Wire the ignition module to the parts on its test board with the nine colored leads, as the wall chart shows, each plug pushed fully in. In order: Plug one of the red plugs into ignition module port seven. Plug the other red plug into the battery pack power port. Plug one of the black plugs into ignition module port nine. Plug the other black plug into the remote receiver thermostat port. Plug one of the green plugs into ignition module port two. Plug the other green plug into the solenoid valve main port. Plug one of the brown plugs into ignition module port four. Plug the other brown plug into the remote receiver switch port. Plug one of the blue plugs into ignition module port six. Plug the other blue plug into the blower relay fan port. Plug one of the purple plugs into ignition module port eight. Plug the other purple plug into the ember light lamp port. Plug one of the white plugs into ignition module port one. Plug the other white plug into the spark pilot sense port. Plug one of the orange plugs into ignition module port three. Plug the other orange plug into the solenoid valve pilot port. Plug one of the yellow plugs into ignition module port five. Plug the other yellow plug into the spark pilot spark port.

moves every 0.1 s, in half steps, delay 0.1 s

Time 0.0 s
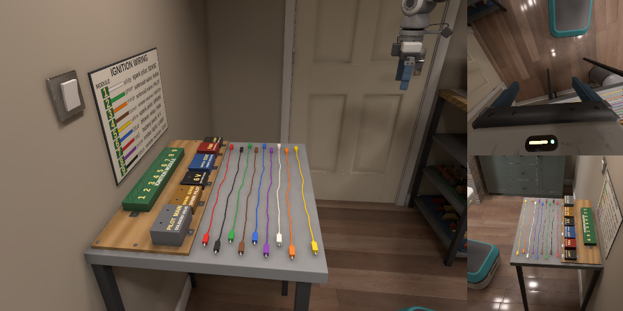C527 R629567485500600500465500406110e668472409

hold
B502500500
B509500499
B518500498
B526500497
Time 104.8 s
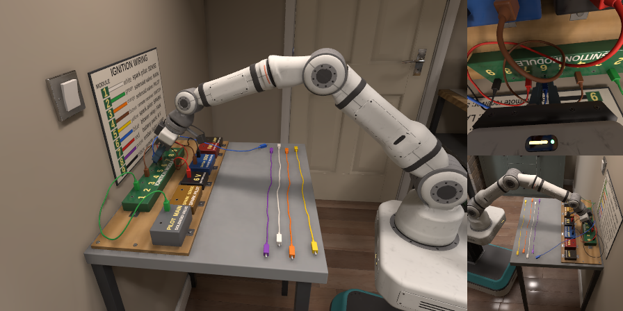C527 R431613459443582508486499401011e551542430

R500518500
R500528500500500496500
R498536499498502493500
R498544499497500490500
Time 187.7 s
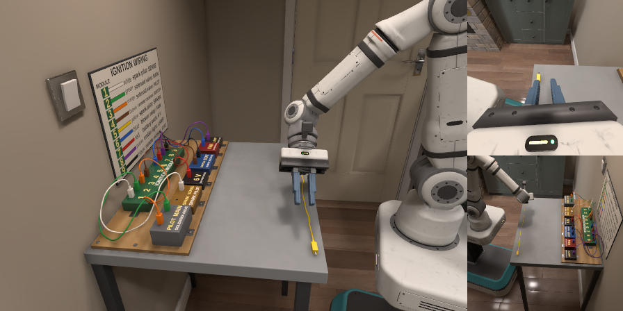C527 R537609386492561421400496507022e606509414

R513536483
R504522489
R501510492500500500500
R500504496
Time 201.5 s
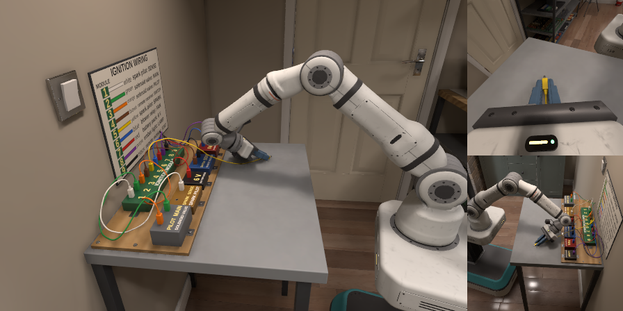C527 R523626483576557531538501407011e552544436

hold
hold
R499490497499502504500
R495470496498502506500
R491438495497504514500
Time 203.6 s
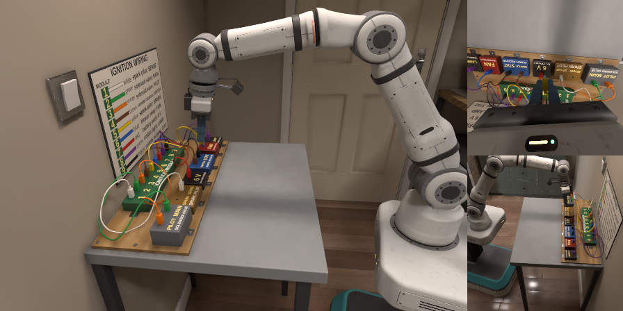C527 R471585432483598509499509400011e572522415

R428512422495510543500
R447540436496510541500
R469564450496508535500
R491582471495506524500
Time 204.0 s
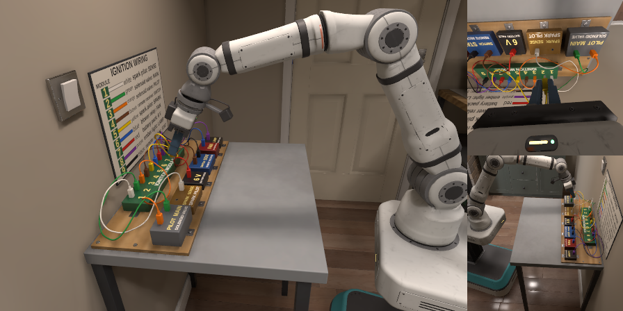C527 R456588415454589508489503401011e574521409

R507590488499504515500
R513578494
R512560496
R511540500
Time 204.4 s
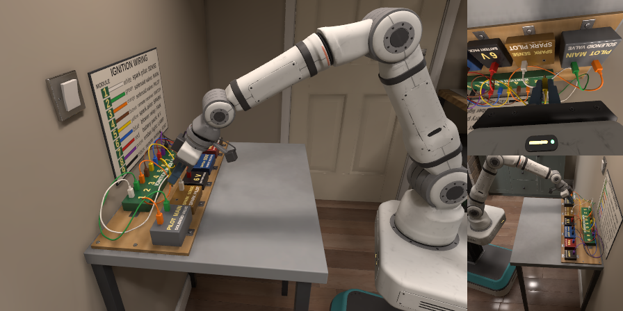C527 R455605411444582508486500401011e574521408

R506524500
R504510501
R500504500
hold
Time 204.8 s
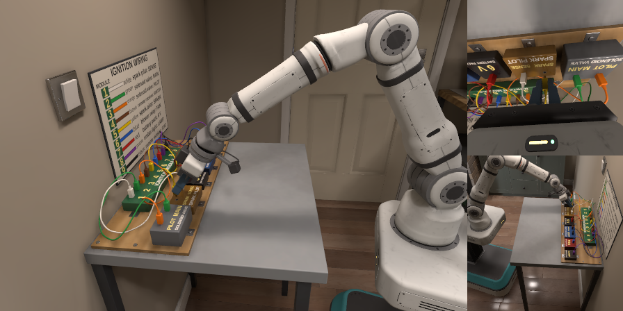C527 R457611410444582508486500401011e573521408

hold
hold
R500504500
R500508500
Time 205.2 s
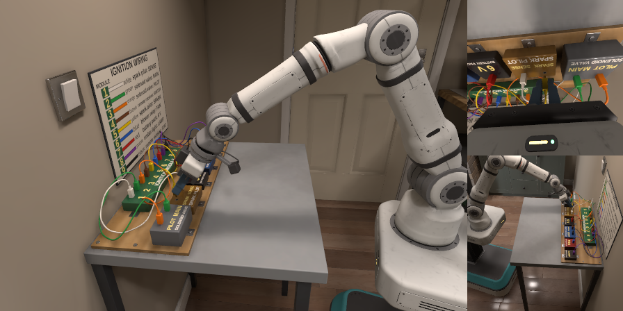C527 R457612410444582508486500401011e572521408

R500510500
R502510501
R502510501
R500512500
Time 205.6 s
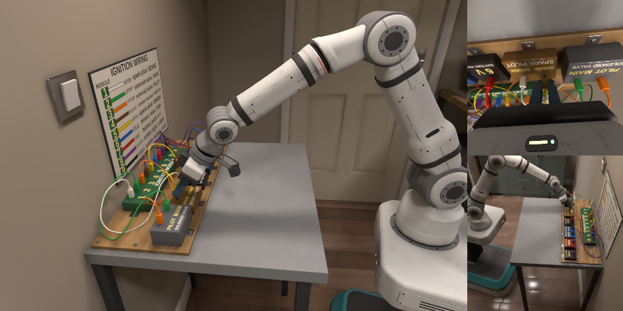C527 R457614410444582508486500401011e572522408

R500518500500500496500
R500524500
R500532500500500494500
R499538502499500491500
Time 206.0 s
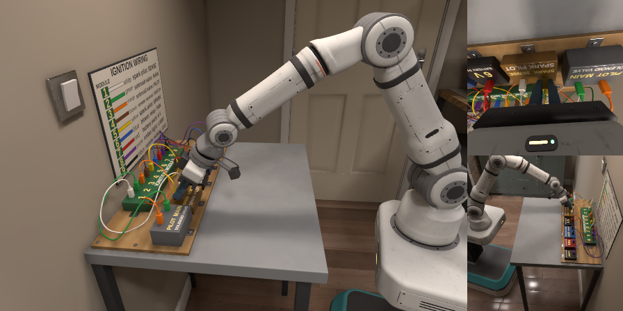C527 R457616410444583508486500401011e570523408

R499544502
R497554501500500489500
R498556499500500487500
R498552499
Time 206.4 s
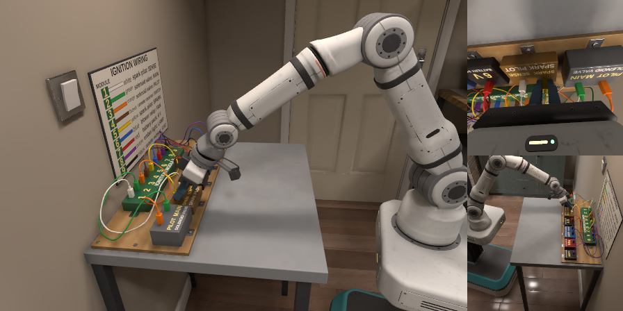C527 R457616410444582507486499401011e569523408

R500528500500500494500
R500504500501500498500
R500498500501500498500
hold
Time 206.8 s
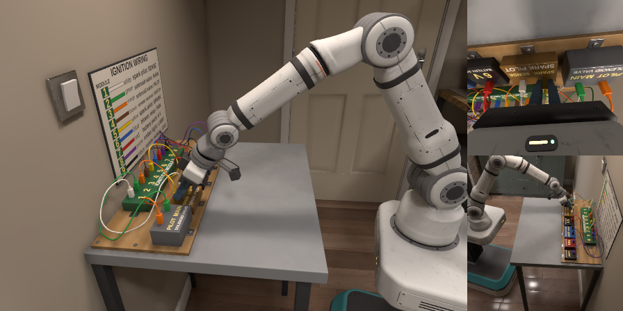C527 R457616410444582507486500401011e571523408

hold
hold
R500498500500500500511
hold
hold
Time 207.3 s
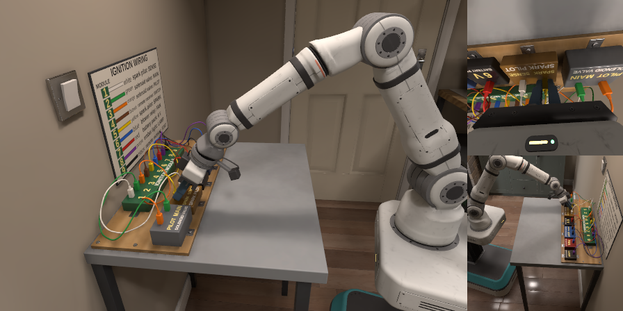C527 R457616410444583507486500401013e571523408

hold
hold
hold
R509486499
R520472499500500500538
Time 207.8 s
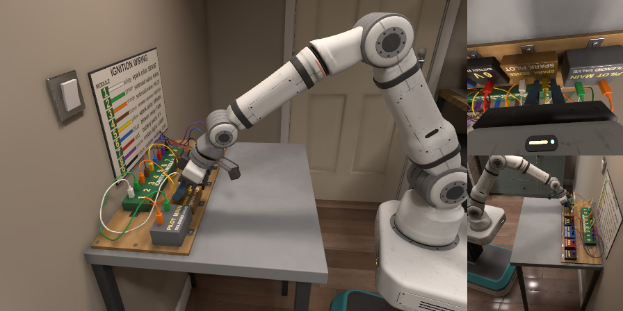C527 R457616410444583508486500401022e571522408

R536450496
R548434492500500496500
R559422490499500491500
R565418492498500489500
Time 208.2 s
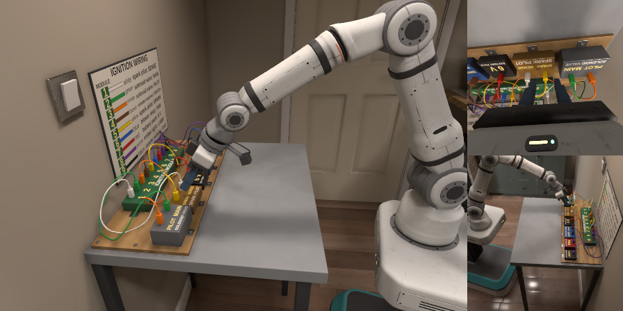C527 R466604409446584507486500401041e580517407

R574424491499500487500
R581430489499500485500
R588438488497500484500
R592446487497500484500
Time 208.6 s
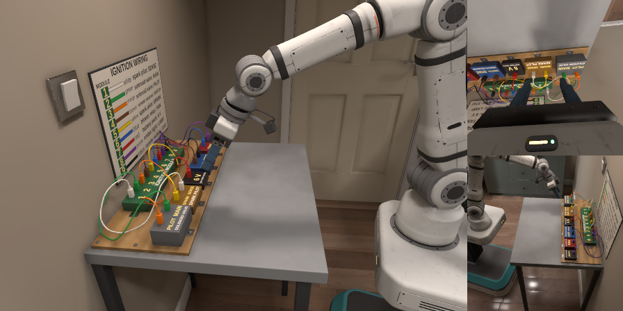C527 R482587407454589507486500401060e596511407

R592454487497500484500
R583464488497500484500
R563476491498500489500
R543486494499500491500
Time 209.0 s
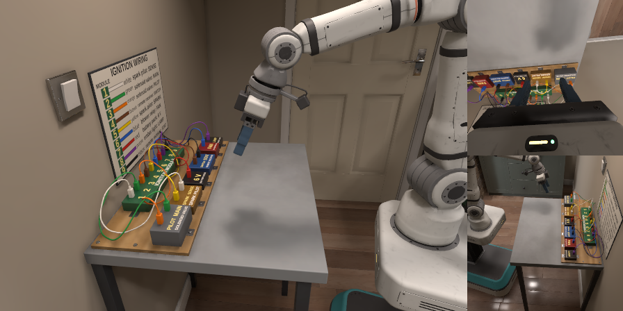C527 R501578405463593505486500401060e612508408

R520494497
R504498500
hold
hold
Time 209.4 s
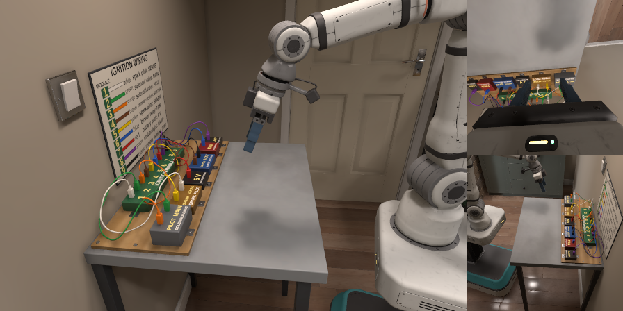C527 R505577404466594504486500401060e616507408

hold
hold
hold
hold
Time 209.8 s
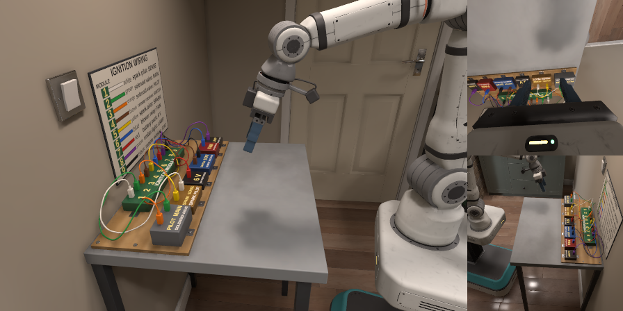C527 R505577404466594504486500401060e616507408

hold
hold
hold
hold
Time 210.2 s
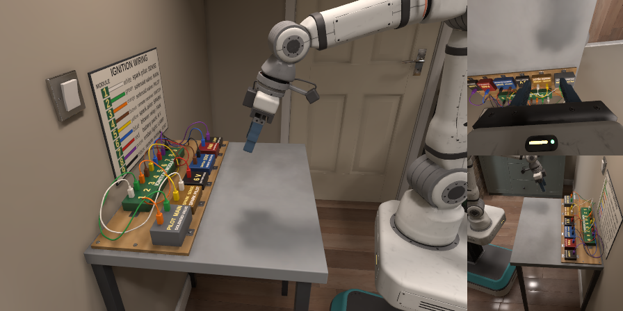C527 R504577404466594504486500401060e616507408

done
